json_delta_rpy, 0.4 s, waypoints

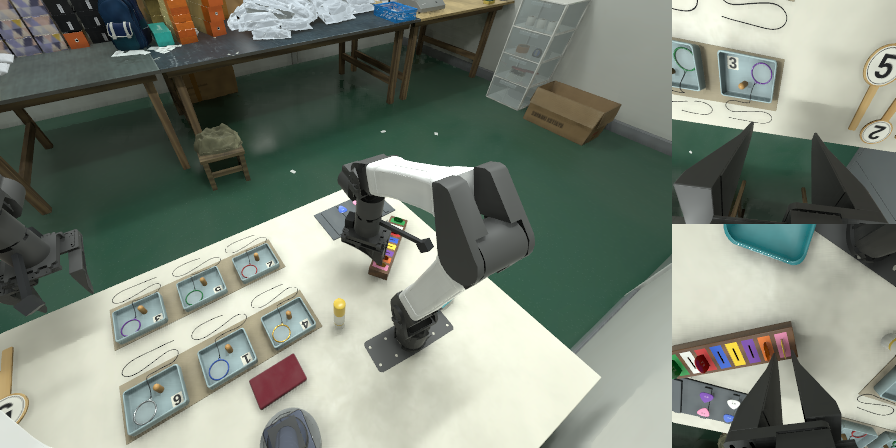R 231 -332 60, 0 0 -100, -62 78 0, 18. L 399 292 129, 6 0 -100, -5 100 0, 75. Camera -90 -37 644, 60 -32 -74, -47 -88 0

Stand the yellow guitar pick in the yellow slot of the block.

{"right": {"position": {"x": -0.6, "y": -0.7, "z": -15.2}, "rotation": {"roll": 0.0, "pitch": 0.8, "yaw": -0.2}, "grip": 0.24}, "left": {"position": {"x": 0.0, "y": -0.2, "z": 0.0}}}
